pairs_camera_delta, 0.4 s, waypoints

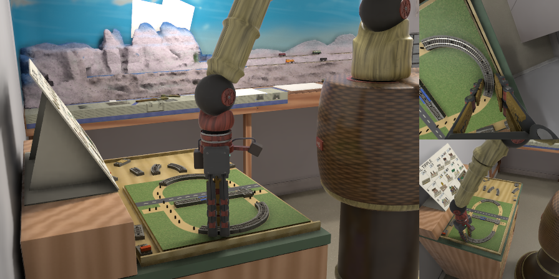R 20 179 996, 3 97 25, -3 26 -97, 29. Base. Camera 468, -3 -97 -25

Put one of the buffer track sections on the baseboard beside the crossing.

position x=+0 y=-2 z=-1 rotation rx=-0.1 ry=+0.1 rz=+0.4 grip=+1 | base forward=+0 left=+0 turn_left=+0.0
